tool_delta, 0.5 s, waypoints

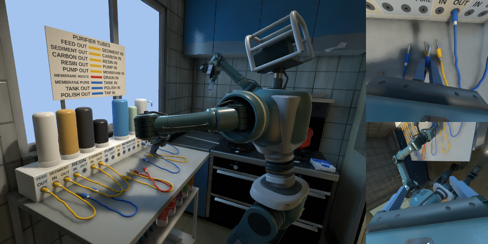R 158 -7 1117, -28 69 -67, 23 72 65, 110. L -152 387 959, -38 87 30, 62 0 79, 12. Base. Camera 431, 1 22 98, 100 -4 0

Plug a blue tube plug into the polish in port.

R500500500 L573516536513502477489 B500500500
